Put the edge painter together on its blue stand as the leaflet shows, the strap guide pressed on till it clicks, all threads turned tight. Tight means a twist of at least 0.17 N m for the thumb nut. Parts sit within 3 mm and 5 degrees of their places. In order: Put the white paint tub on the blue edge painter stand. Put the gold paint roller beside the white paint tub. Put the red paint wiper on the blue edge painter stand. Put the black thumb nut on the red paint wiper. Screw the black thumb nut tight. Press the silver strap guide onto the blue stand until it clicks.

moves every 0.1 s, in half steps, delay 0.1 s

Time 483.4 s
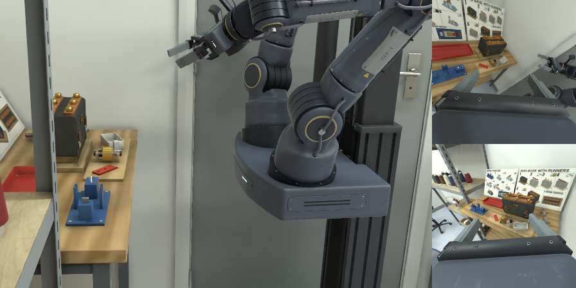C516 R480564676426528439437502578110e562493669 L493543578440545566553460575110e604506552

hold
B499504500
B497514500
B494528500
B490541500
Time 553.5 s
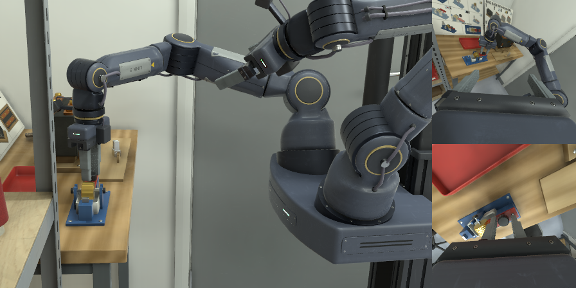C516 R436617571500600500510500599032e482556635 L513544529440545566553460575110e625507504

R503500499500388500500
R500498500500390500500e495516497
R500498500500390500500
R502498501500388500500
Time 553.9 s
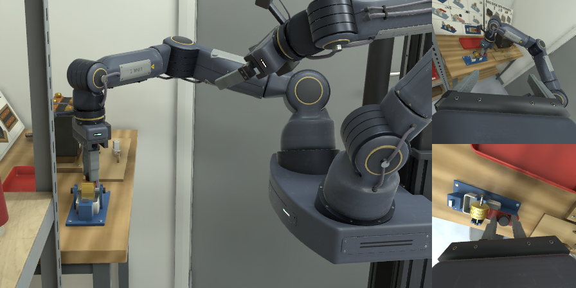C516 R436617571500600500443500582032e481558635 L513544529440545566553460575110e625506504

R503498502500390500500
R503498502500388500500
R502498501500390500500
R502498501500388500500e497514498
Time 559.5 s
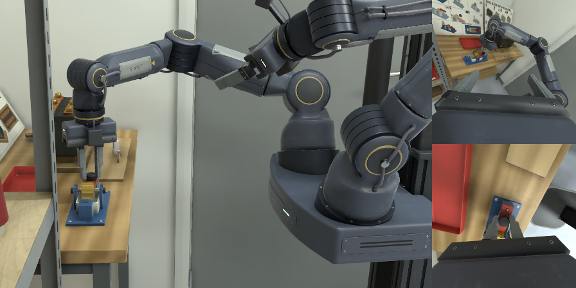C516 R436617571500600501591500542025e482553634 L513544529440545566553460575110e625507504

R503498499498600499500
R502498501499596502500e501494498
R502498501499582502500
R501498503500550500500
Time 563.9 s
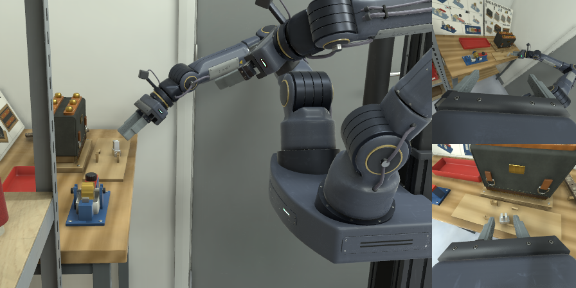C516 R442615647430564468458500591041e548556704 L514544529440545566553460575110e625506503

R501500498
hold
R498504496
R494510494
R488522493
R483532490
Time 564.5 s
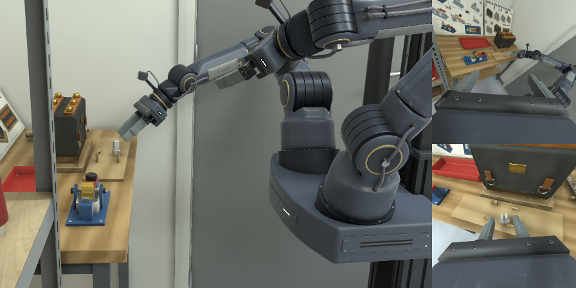C516 R442616646431564468458500591041e547557704 L514544529440545566553460575110e625506503

R481536489
R483536490
R487526495
R493516496
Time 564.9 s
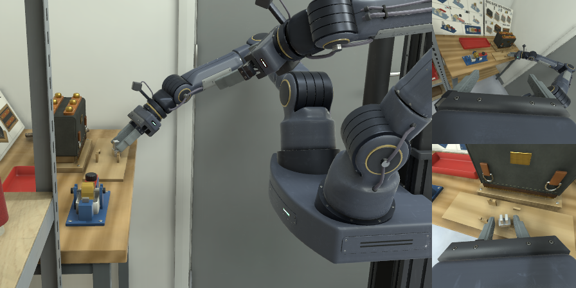C516 R438624644431564468458500591041e541563704 L513544529440545566553460575110e625506503

R497506498
hold
hold
hold
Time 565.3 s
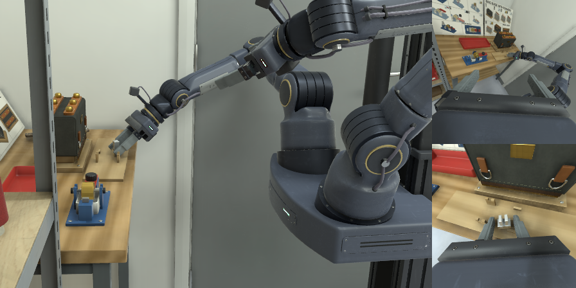C516 R436626644431564468458500591041e539565704 L513544529440545566553460575110e625506503

hold
hold
R502498497
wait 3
R501498498500500500460
hold
hold
R502498501
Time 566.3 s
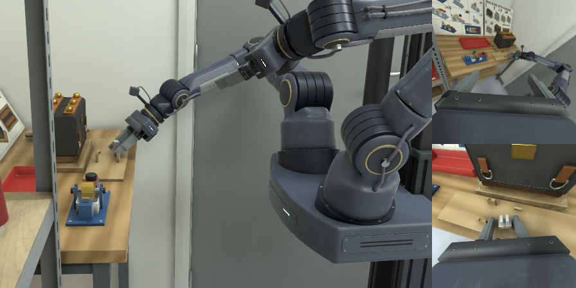C516 R436626643431564468458500591041e539565704 L513544529440545566553460575110e625506503

hold
hold
R501492498
R501480498e503492499
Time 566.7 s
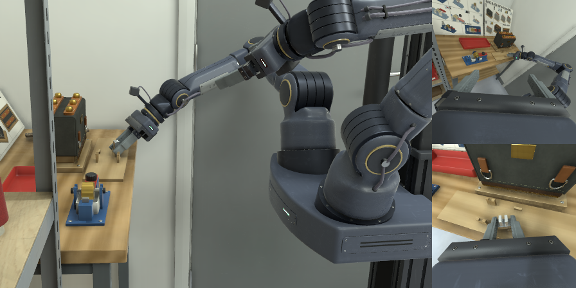C516 R437626644431564468458500591028e539564704 L513544529440545566553460575110e625506503

R502450497e508470498
R501410494500498500500e512438491
R501400482501494498500e507436488
R503422464504488498500e494458487
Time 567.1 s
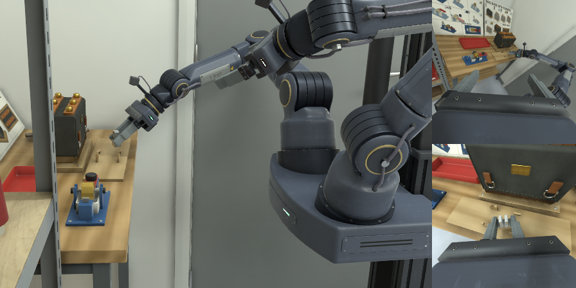C516 R436615643431564468458500591028e541558703 L513544530440545566553460575110e625506503

R501454444504482498500e476488490
R501478424505476496500
R501492405503470495500
R503500394504464493500
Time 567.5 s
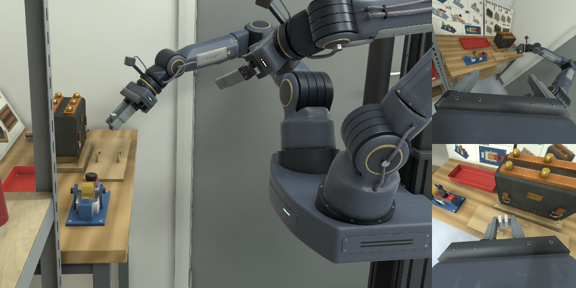C516 R437604632437567461446499584028e536553700 L514544529440545566553460575110e625506503

R504500384503460495500
R504498384505462496500
R504500384502462497500
R505500386501460498500e421540453
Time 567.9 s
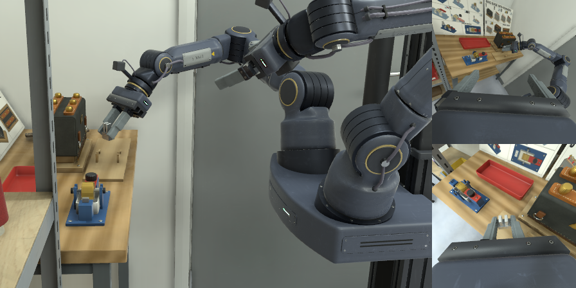C516 R437604609452571448426499567028e520557694 L513544529440545566553460575110e625506503

R505498386499460497500e421544446
R505496386498462499500e423538438
R505496386497462501500e426538430
R505498386497460501500e430536423
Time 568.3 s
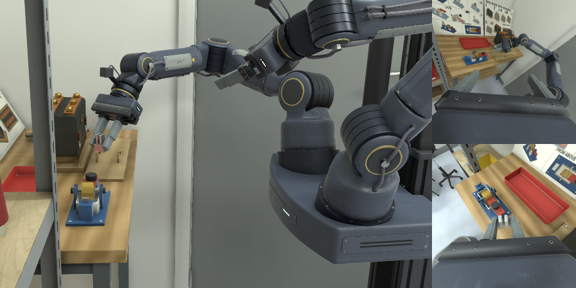C516 R437604582472571436408500540028e500567679 L513544529440545566553460575110e625506503

R506498389496462500500e435534417
R506496389493462500500e440536410
R505496394492464502500e452536413
R506496401492466502500
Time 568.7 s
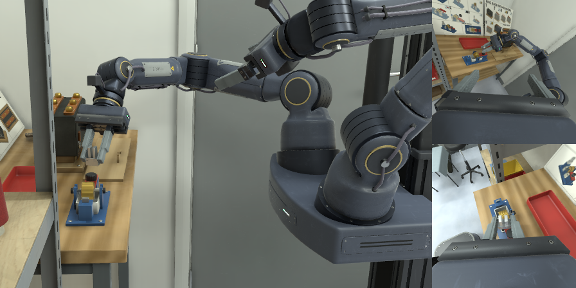C516 R438604558492569428401501512028e487574660 L513543529440545566553460575110e625506503

R504502419492474502500
R503508432492478502500
R502526457496486502500
R503544476497492501500
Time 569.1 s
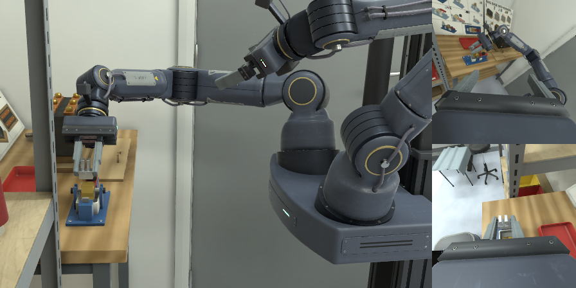C516 R439606541506565424400500493028e482580647 L513544529440545566553460575110e625507504

R502544492
R501524498
hold
R502498501
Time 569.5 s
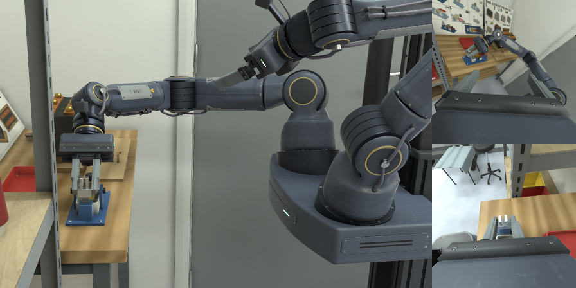C516 R439613539507564424400500491028e482584646 L513544529440545566553460575110e625507504

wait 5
R501498503
hold
hold
hold
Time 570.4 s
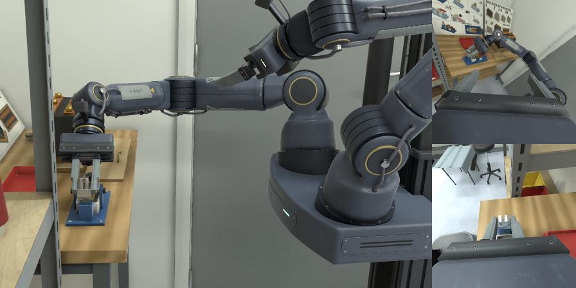C516 R439613539507564424400500491028e482584646 L513544529440545566553460575110e625507504

R503500502
R505502503500498500500
R503506502
R502508501
R502510501
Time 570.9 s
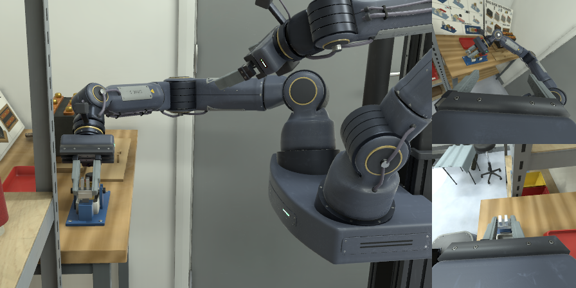C516 R439614540508564424401500490028e482584646 L513544529440545566553460575110e625507504

R502510501
R501508503
R501502503
hold
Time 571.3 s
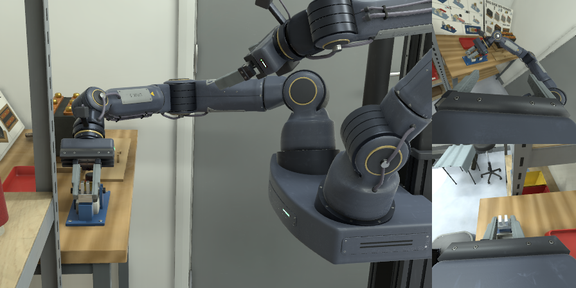C516 R439616539508564424401500490028e482586646 L513544529440545566553460575110e625507504

hold
R503504502
R503510502
R501512503
R501516503502500501500
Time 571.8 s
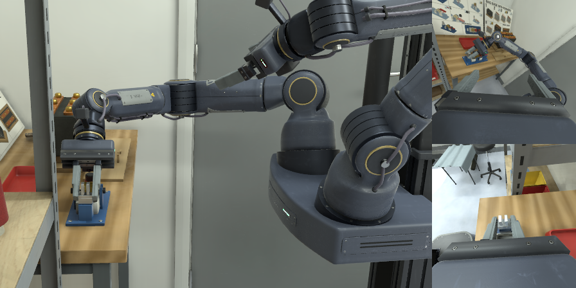C516 R439617540508564423401500490028e482586646 L514544529440545566553460575110e625507503

R501518503
R501520503
hold
hold
R502510504
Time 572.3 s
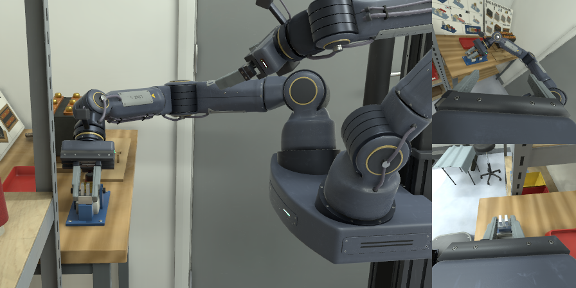C516 R439617539507563423401499490028e483587646 L514544529440545566553460575110e625507503

R502504504
R502500504
R502496504
R502494504
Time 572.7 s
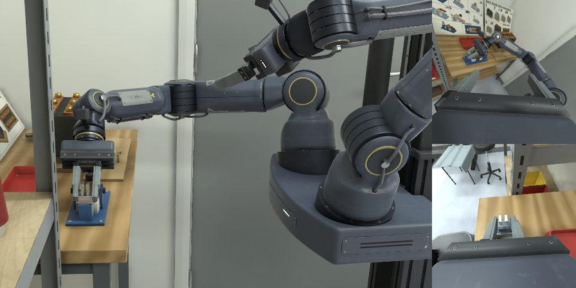C516 R439617539507564423400500490028e482586646 L513544529440545566553460575110e625507503

R502492504
hold
hold
R502492504500500500516
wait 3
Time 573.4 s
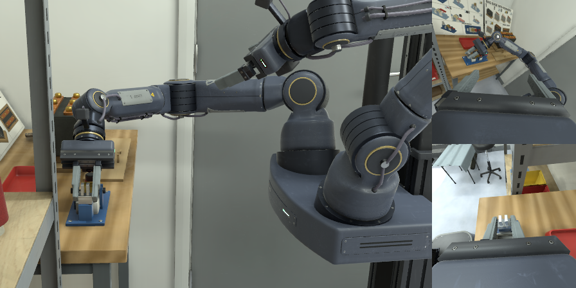C516 R439617539507564424400500490028e482586646 L513544529440545566553460575110e625507504

hold
hold
R501500498
hold
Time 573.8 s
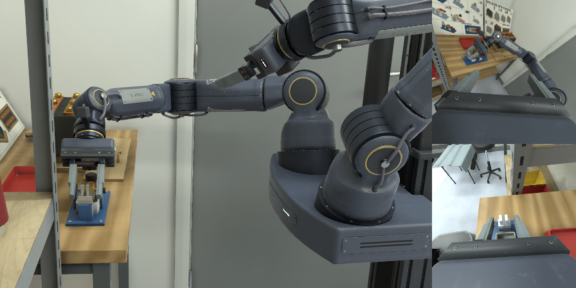C516 R439616540507564424400500490044e482585646 L513544529440545566553460575110e625507504

hold
hold
R501490505
R500478512
R501460522
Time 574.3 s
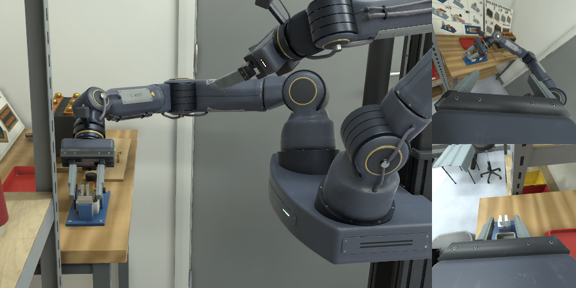C516 R439616540508564424400500490044e482585646 L513544529440545566553460575110e625507504

R503444530
R507432532
R514430532
R525430529
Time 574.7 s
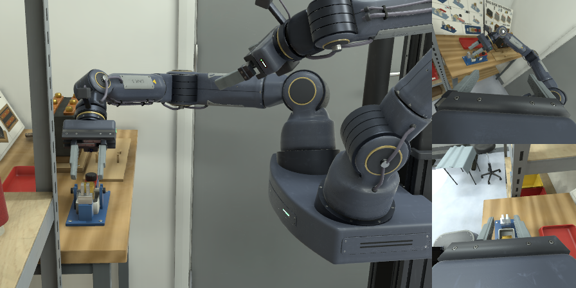C516 R440603546507564424400500490044e484578652 L513544529440545566553460575110e625507503

R532430524
R534438518
R528446515
R522462511
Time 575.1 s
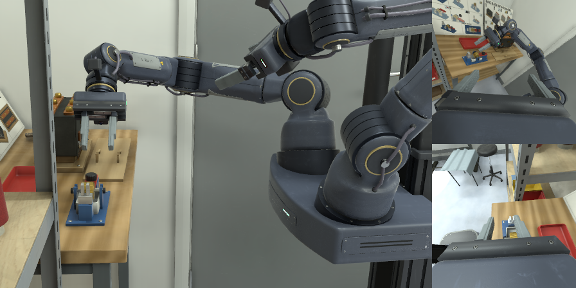C516 R446590551507564424400500490044e486570658 L513544529440545566553460575110e625507503

R515476507
R508490502
hold
R502498501
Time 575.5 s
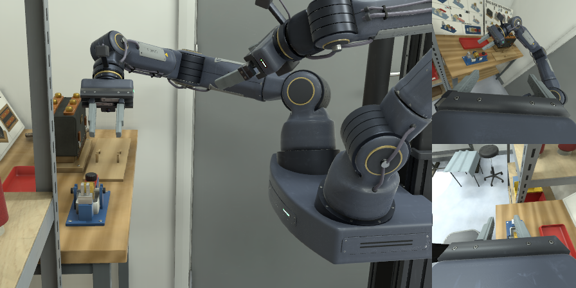C516 R448585552507564424400500490044e487568659 L513544529440545566553460575110e625507503

hold
hold
hold
hold
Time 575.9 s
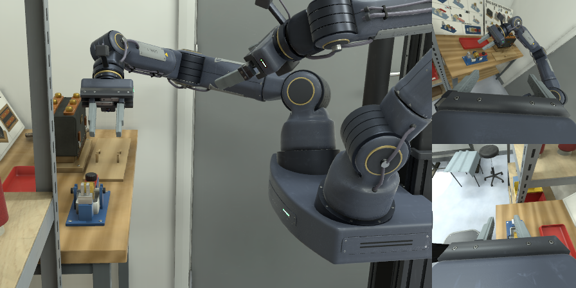C516 R448585552508564424400500490044e487568659 L513544529440545566553460575110e625507503

hold
hold
hold
hold
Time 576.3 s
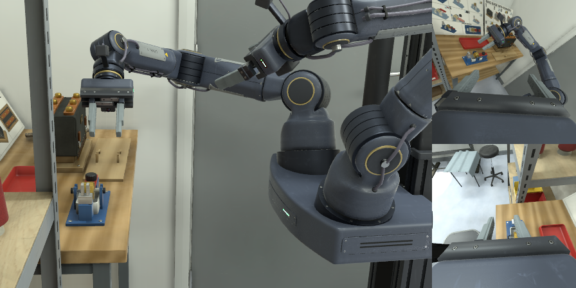C516 R448585552508564424400500490044e487568659 L513544529440545566553460575110e625507503

done
